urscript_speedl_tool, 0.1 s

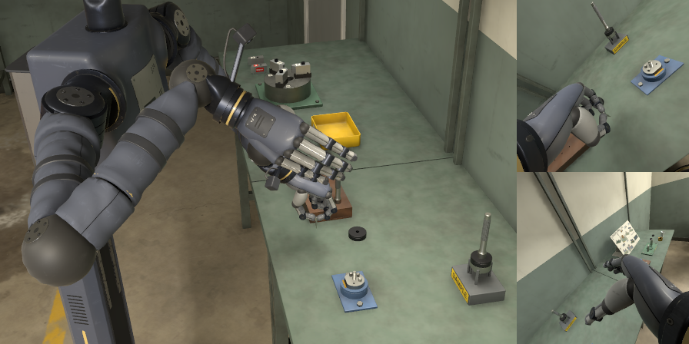R 78 517 909, 72 60 35, 46 -3 -89, 96, tips 15 -12 123, 21 106 124, 4 106 125, -13 107 122, -28 104 102. L 89 935 1285, 6 100 0, -100 6 3, 0, tips 18 -37 106, 19 -54 108, 7 -45 62, -10 -42 56, -22 -41 51. Base. Camera 1023, -3 53 85, 100 5 0

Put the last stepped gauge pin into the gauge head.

speedl(in_tool([0.000, 0.000, 0.000, 0.00, 0.00, 0.00]), a=5) # right
rq_move(0) # right
set_thumb([0.000, 0.000, 0.000]) # right
set_index([0.000, 0.000, 0.000]) # right
set_middle([0.000, 0.000, 0.000]) # right
set_ring([0.000, 0.000, 0.000]) # right
set_little([0.000, 0.000, 0.000]) # right
speedl(in_tool([0.214, -0.080, -0.007, -0.04, -0.02, 0.41]), a=5) # left
rq_move(255) # left
set_thumb([0.000, 0.000, 0.000]) # left
set_index([0.000, 0.000, 0.000]) # left
set_middle([0.000, 0.000, 0.000]) # left
set_ring([0.000, 0.000, 0.000]) # left
set_little([0.000, 0.000, 0.000]) # left
set_base([0.000, 0.000, 0.00])
